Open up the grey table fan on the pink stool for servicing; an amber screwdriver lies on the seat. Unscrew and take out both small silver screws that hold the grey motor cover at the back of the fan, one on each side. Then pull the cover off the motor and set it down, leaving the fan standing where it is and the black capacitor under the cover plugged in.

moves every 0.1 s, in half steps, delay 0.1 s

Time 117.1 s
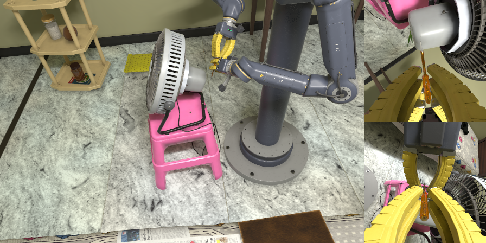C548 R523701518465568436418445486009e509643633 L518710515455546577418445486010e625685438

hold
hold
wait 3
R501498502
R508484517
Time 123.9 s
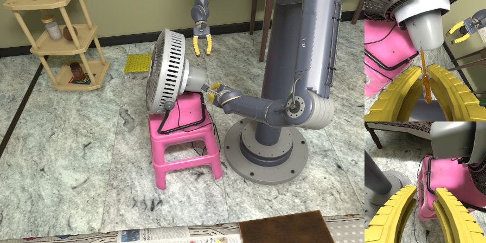C548 R508737577500564423400500499034e529629667 L515729490477551583549432555010e571652382

L444572516472544557500
L444574516472542557500
L444576516472542557500
L444574514472542557500
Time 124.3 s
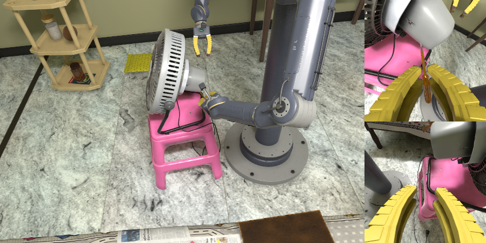C548 R508737577500564423400500499034e529629667 L505744492481557580585469542010e564661393

L443574514472544557500
L446572517473542555500
L453562527477536548500
L464548540482528537500
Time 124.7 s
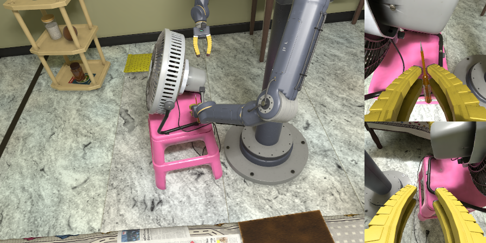C548 R508737577500564423400500499034e529629667 L493759496481564575598512515010e557669406

L479528556488516522500
L492510570
L499502566
L500500548
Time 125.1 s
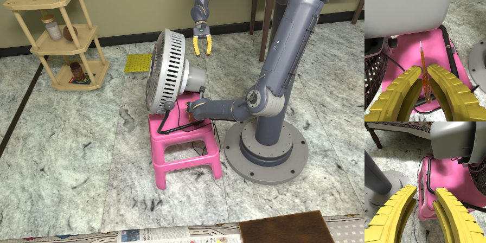C548 R508737577500564423400500499034e529629667 L488765507479567572595530500010e550674417

L502500525
hold
hold
hold
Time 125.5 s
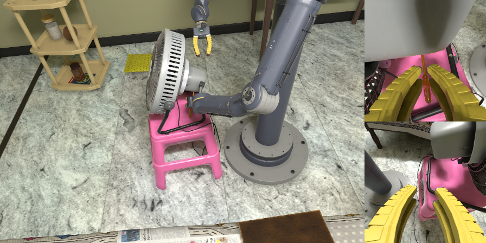C548 R508737577500564423400500499034e529629667 L488765513479567571595530500010e548674421

L502490499502500501500
L505482497504500501500
L506482493509500498500
L505486489516502496500
L504486486519502497500
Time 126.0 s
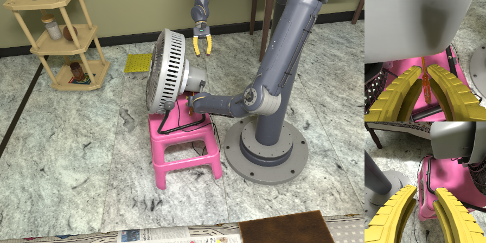C548 R508737577500564423400500499034e529629667 L489763512479565573595530501010e550674419

L504484486521502497500
L505484489522502496500
L503484488522502494500
L503484488520502493500
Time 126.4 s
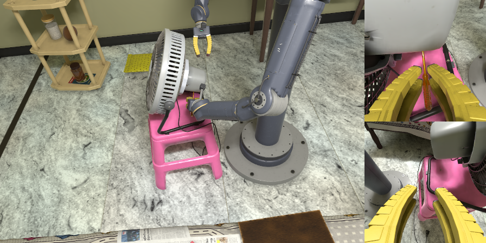C548 R508737577500564423400500499034e529629667 L490760510482554582596526503010e556677419

L505484489520502493500
L505484491520502493500
L502482492520502493500
L503484490521502491500
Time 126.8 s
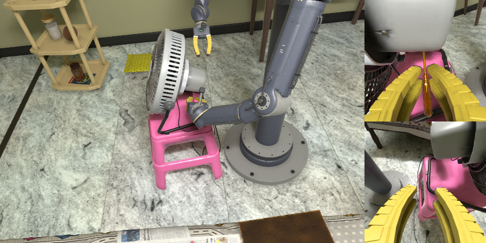C548 R508737577500564423400500499034e529629667 L491757508486543589598521506010e558678421

L505484491521502491500
L505484491521504491500
L504482493521504491500
L503482495521504491500
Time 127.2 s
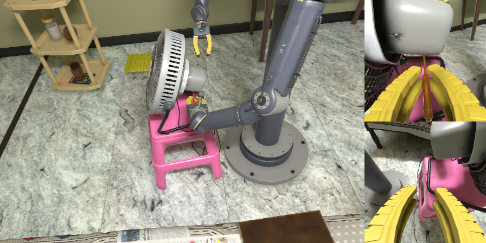C548 R508737577500564423400500499034e529629667 L491753506489530595599514507010e557679423

L503482495521504491500
L503482495519504491500
L503484495520504489500
L505484497520506489500
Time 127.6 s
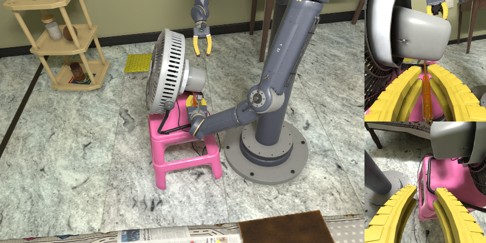C548 R508737577500564423400500499034e529629667 L492750504493517598600507506010e554680426

L504484499519506491500
L502490499512504493500
L502496501
hold
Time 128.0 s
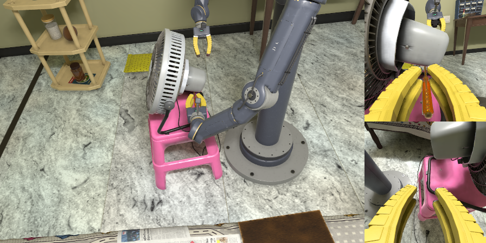C548 R508737577500564423400500499034e529629667 L493747504497505600600499503010e551680431

hold
L496500476491500487500
L490498452483498471500
L488484428480494445500e503460412
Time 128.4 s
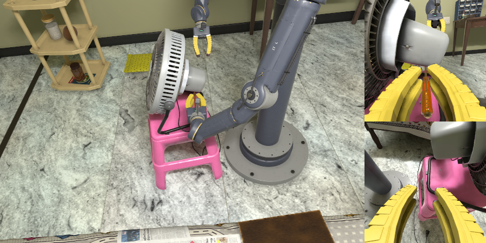C548 R508737577500564423400500499034e529629667 L493747503498506600600496503010e551679429

L491468425481490424500
L491454431489486410500
L493444450499484404500
L491444464505482404500
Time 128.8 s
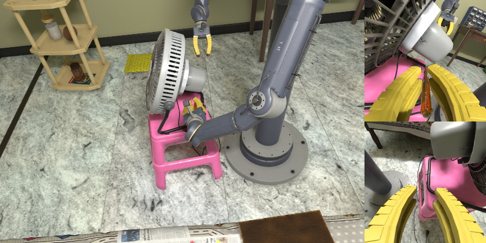C548 R508737577500564423400500499034e529629667 L490741488498520598586450512010e552670411

L490450466506480402500
L492472477506482402500
L490492489508484401500
L490506499510486401500
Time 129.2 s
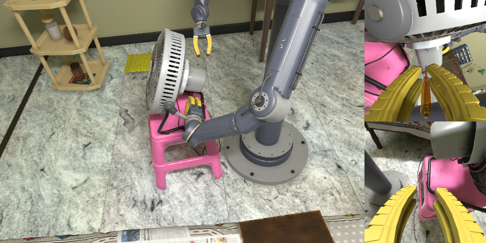C548 R508737577500564423400500499034e529629667 L489732481498519598533407518010e550663402

L492512498507486403500
L492510498507486403500
L492510498507486403500e473498517
L493510502506488402500
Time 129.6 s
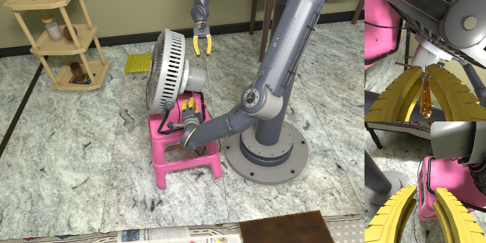C548 R508737577500564423400500499034e529629667 L487733481499513599463408512010e545663406

L495510505506490402500
L499508510507492403500
L501508511507494403500
L499508510508494403500
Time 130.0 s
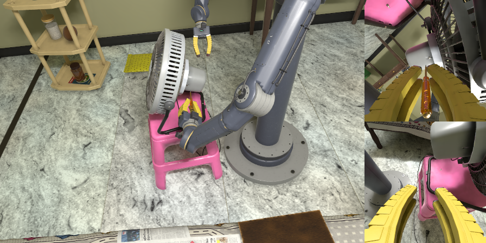C548 R508737577500564423400500499034e529629667 L486735482499508600412453503010e540663410

L501508513508494401500
L503506513507494405500
L503502513506496408500
L505498514503498412500
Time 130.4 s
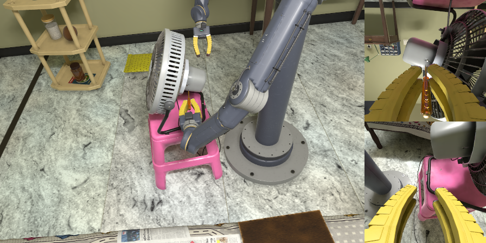C548 R508737577500564423400500499034e529629667 L486737484499503600402520498010e537665415

L507494514502498416500
L507492512501498418500
L507492512501498419500
L505494512502500432500
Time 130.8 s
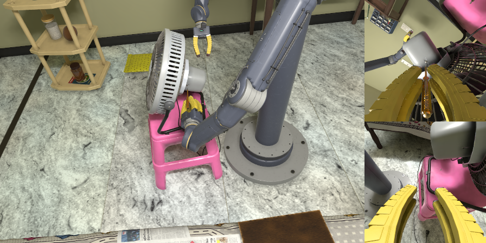C548 R508737577500564423400500499034e529629667 L487736487499502600432573498010e536664415

L504496509501500451500e486488496
L503498505501500471500
hold
hold
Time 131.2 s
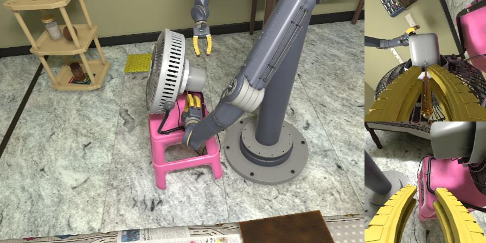C548 R508737577500564423400500499034e529629667 L488735489499502600463593498010e533662414

hold
L498502506497500503500
L497506510497498503500
L497504512497498503500
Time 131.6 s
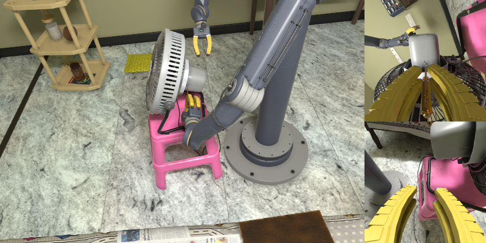C548 R508737577500564423400500499034e529629667 L488735490499503600463593497010e533662414

L499502510
L500498508
L500500508
L500500508
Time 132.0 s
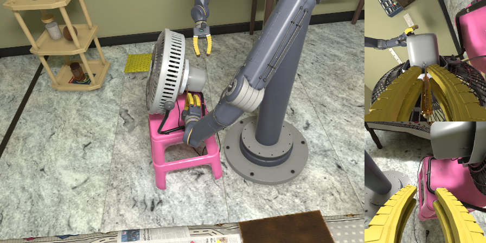C548 R508737577500564423400500499034e529629667 L488735492498504600462592496010e533662414

L500500506
hold
L501500504
hold
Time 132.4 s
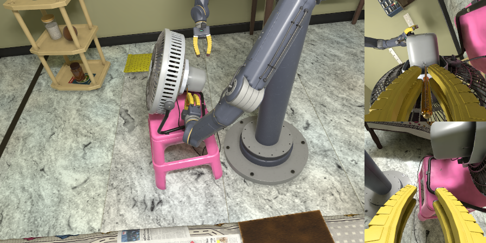C548 R508737577500564423400500499034e529629667 L488736492498504600462592496010e534662414

hold
L501500498
L500498492
L501498490
L502496492
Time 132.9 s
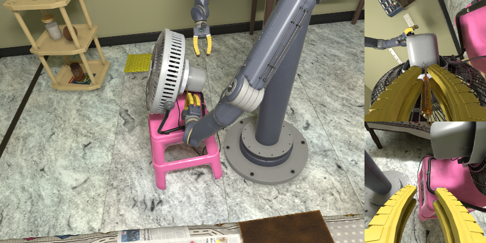C548 R508737577500564423400500499034e529629667 L488735492498504600462592496010e533662414

L501496498
L500498500
L499500502
hold
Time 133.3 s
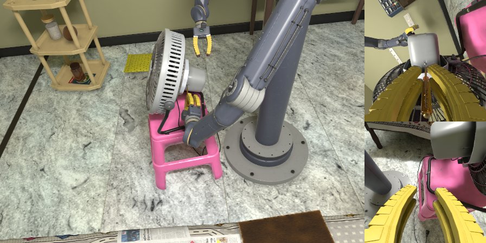C548 R508737577500564423400500499034e529629667 L488735491498504600462592496010e534661413

L499500504
L499500504
L500500506
L500500508
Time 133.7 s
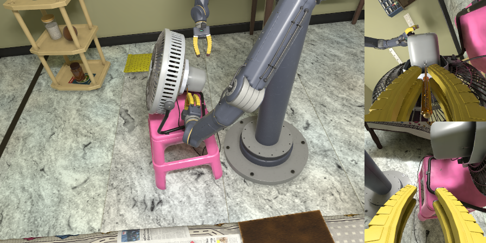C548 R508737577500564423400500499034e529629667 L488735492498503600462592496010e534661413

hold
hold
hold
L502496501501500465500
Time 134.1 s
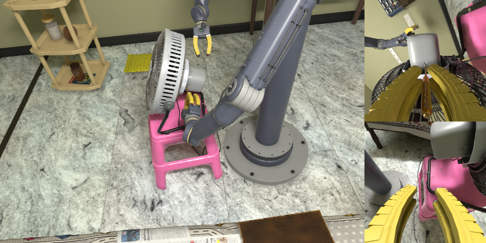C548 R508737577500564423400500499034e529629667 L488735492498503600462592496010e533661414

L504492501503498428500
L502486501501498403500
L500486500502498393500
L496486501501500387500
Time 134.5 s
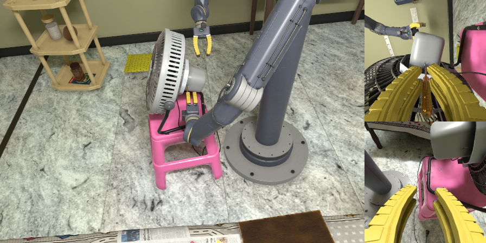C548 R508737577500564423400500499034e529629667 L489733493498503600503600497010e532659412

L494486500502498385500
L491486502502498385500
L490492499503498389500e464480517
L487494501503500397500
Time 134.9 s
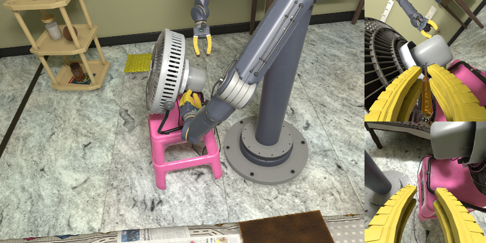C548 R508737577500564423400500499034e529629667 L487731493499503600575566499010e526654412

L487496501501500411500
L493500496501500451500
L500500492501498490500
L505500489499500518500
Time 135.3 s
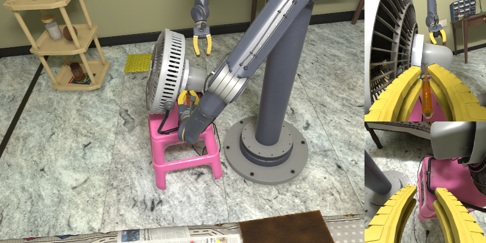C548 R508737577500564423400500499034e529629667 L485730492500502600599513499010e520652416

L505500491499500535500
L505502495498502553500
L509504498500502568500
L508504500499502581500
